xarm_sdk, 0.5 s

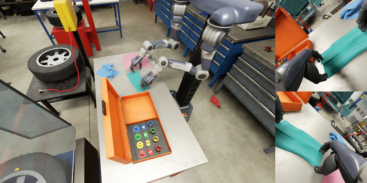R 456 -107 45, 0 0 -100, 99 15 0, 50, tips 15 14 125, 24 79 125, 6 78 126, -10 40 66, -22 39 60. L 421 100 46, 0 0 -100, -99 -16 0, 48, tips 15 -16 124, 24 -79 125, 6 -80 125, -10 -40 66, -22 -39 60. Base. Camera 670 765 817, -16 -62 -77, -97 26 -1
right.set_servo_cartesian([456.1, -107.3, 44.5, -179.8, 0.0, 98.6])
right.set_gripper_position(440)
right.move_thumb(15.0, 13.6, 124.7)
right.move_index(23.6, 78.5, 125.4)
right.move_middle(6.0, 78.0, 125.5)
right.move_ring(-9.9, 40.2, 66.4)
right.move_little(-21.6, 39.2, 59.8)
left.set_servo_cartesian([421.0, 99.8, 45.9, -180.0, 0.1, -80.8])
left.set_gripper_position(424)
left.move_thumb(15.2, -16.5, 124.3)
left.move_index(23.6, -79.1, 125.3)
left.move_middle(6.3, -79.6, 125.0)
left.move_ring(-9.8, -40.2, 65.8)
left.move_little(-21.6, -39.2, 59.5)
base.move(0.0, 0.0, 0.0)

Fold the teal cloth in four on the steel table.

right.set_servo_cartesian([453.1, -109.7, 33.8, -179.6, 0.0, 101.1])
right.set_gripper_position(299)
right.move_thumb(15.0, 22.3, 124.7)
right.move_index(23.6, 70.6, 125.4)
right.move_middle(5.9, 70.2, 125.5)
right.move_ring(-9.9, 40.2, 66.5)
right.move_little(-21.5, 39.2, 59.8)
left.set_servo_cartesian([407.6, 98.1, 35.4, -180.0, 0.1, -78.2])
left.set_gripper_position(291)
left.move_thumb(15.2, -23.7, 124.3)
left.move_index(23.6, -70.6, 125.3)
left.move_middle(6.3, -72.0, 125.0)
left.move_ring(-9.8, -39.7, 65.8)
left.move_little(-21.5, -39.3, 59.9)
